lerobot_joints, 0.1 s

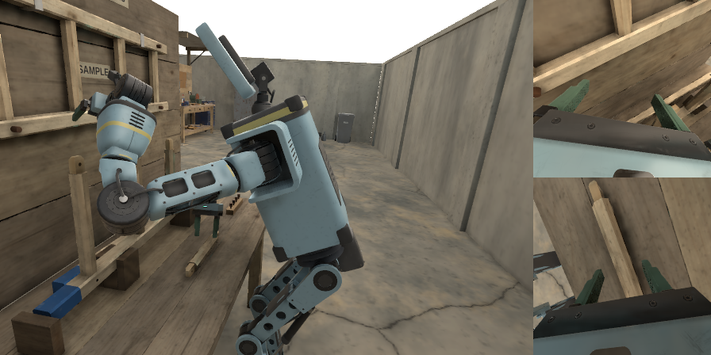R joints 80 30 -87 124 58 -73 11, 308 -11 78, -6 36 -93, 98 -14 -12, 67. L joints 93 45 -26 122 -119 87 8, 551 218 506, 80 -37 -46, -55 -77 -33, 110. Torso joints 411. Base. Camera -83 1005 620, 16 -95 -27, -98 -18 6
{"right_j1.pos": 79.7, "right_j2.pos": 30.2, "right_j3.pos": -87.0, "right_j4.pos": 124.5, "right_j5.pos": 58.0, "right_j6.pos": -73.4, "right_j7.pos": 10.7, "right_grip.pos": 61, "left_j1.pos": 92.8, "left_j2.pos": 45.4, "left_j3.pos": -26.2, "left_j4.pos": 122.4, "left_j5.pos": -119.4, "left_j6.pos": 86.8, "left_j7.pos": 8.2, "left_grip.pos": 100, "t1.pos": 411.0, "forward.pos": 0.0, "left.pos": 0.0, "turn_left.pos": 0.0}

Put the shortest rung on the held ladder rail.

{"right_j1.pos": 80.3, "right_j2.pos": 27.9, "right_j3.pos": -91.2, "right_j4.pos": 124.5, "right_j5.pos": 52.0, "right_j6.pos": -72.8, "right_j7.pos": 7.8, "right_grip.pos": 61, "left_j1.pos": 92.6, "left_j2.pos": 45.4, "left_j3.pos": -26.2, "left_j4.pos": 122.4, "left_j5.pos": -119.4, "left_j6.pos": 86.7, "left_j7.pos": 8.2, "left_grip.pos": 100, "t1.pos": 411.7, "forward.pos": 0.0, "left.pos": 0.0, "turn_left.pos": 0.0}
